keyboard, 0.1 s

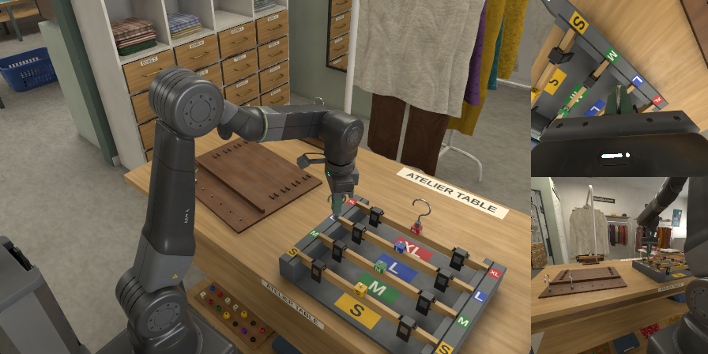R 146 690 792, 0 100 0, -8 0 100, 3. Base. Camera 834, -3 59 80, 100 5 0

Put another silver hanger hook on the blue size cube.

> d20 r4 s12 e2 x3
